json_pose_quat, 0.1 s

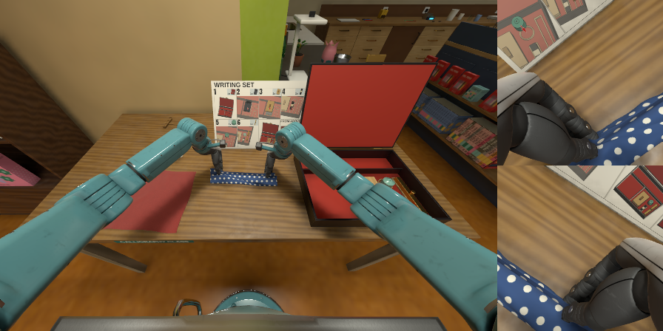R 563 -76 838, -36 20 -91, 93 -6 -38, 0, tips 15 40 125, 21 50 126, 4 49 126. L 581 120 838, -37 -15 -91, -93 6 37, 0, tips 13 -39 125, 22 -48 125, 5 -48 125. Base. Head 0 49. Camera 146 0 1362, 66 0 -75, 0 -100 0
{"right": {"position": [0.563, -0.076, 0.838], "rotation": [0.198, -0.725, -0.656, 0.067], "gripper": 0.000, "thumb": [0.015, 0.040, 0.125], "index": [0.021, 0.050, 0.126], "middle": [0.004, 0.049, 0.126]}, "left": {"position": [0.581, 0.120, 0.838], "rotation": [0.192, 0.680, -0.703, -0.078], "gripper": 0.000, "thumb": [0.013, -0.039, 0.125], "index": [0.022, -0.048, 0.125], "middle": [0.005, -0.048, 0.125]}, "base": [0.000, 0.000, 0.000], "head": [0.001, 0.849]}

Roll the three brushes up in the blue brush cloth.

{"right": {"thumb": [0.016, 0.053, 0.121], "index": [0.021, 0.043, 0.123], "middle": [0.005, 0.043, 0.124]}, "left": {"position": [0.581, 0.120, 0.839], "thumb": [0.016, -0.053, 0.121], "index": [0.020, -0.041, 0.122], "middle": [0.005, -0.046, 0.123]}}
